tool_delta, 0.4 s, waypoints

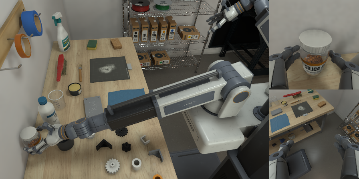R 450 501 1035, -66 73 16, 25 1 97, 112, tips 0 -65 146, 12 64 147, -12 64 147. L -402 742 431, -92 38 0, -1 0 100, 77, tips 0 47 146, 12 -47 147, -12 -47 147. Camera 817, 3 70 71, 100 -4 0

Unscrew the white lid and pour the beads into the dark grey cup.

R529479529502494517475t500511500i500484500m500484500 L500500500500500500491t500497500i500508500m500508500
